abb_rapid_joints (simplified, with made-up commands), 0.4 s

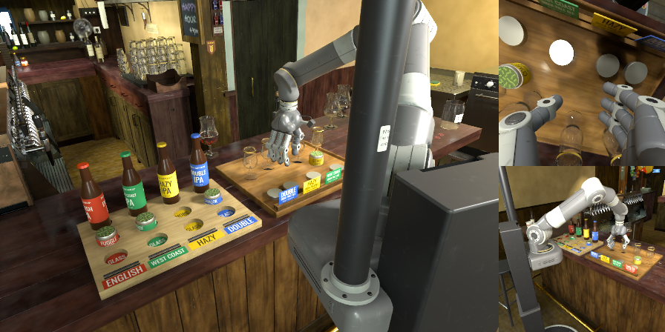R joints 44 52 59 96 -70 73 -111, 632 -36 103, -1 1 -100, -52 85 1, 69, tips 0 -47 176, 30 45 178, 0 45 178, -30 45 178. Torso joints 987. Base. Camera -376 403 622, 85 -25 -46, -29 -95 -4
MoveAbsJ [44.0,52.4,59.0,96.4,-70.0,72.9,-111.0], v10, fine, tool0;
g_MoveTo 68.7;
Set_thumb [0.0,-46.9,175.7];
Set_index [30.3,44.8,177.9];
Set_middle [0.0,45.0,178.2];
Set_ring [-30.3,44.7,178.2];
Set_torso [987.3];
Set_base [0.0,0.0,0.0];

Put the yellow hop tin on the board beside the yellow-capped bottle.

MoveAbsJ [46.5,56.2,56.0,85.0,-71.3,77.7,-122.6], v300, fine, tool0;
g_MoveTo 68.0;
Set_thumb [0.0,-46.5,175.7];
Set_index [30.3,44.4,177.9];
Set_middle [0.0,44.8,178.2];
Set_ring [-30.3,44.7,178.3];
